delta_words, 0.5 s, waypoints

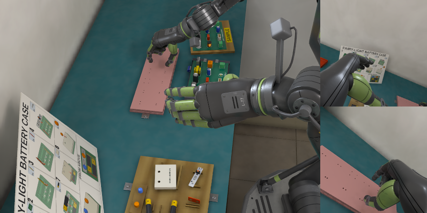R -51 961 1168, -23 97 1, -96 -23 13, 25, tips 15 19 125, 15 75 126, 6 43 74, -10 40 66, -21 39 59. L 45 560 603, -27 55 79, 94 -1 33, 96, tips 15 12 123, 21 -106 124, 4 -106 125, -13 -107 122, -28 -104 102. Base. Camera 1022, -4 71 70, 100 5 0

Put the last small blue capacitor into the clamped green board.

R right 28 up 3 away 7 tipnear 10 ccw 31 tipright 7 open 1t500499500i500500500m500500500r500500500l500500500 L away 1 tipaway 0 B500500500
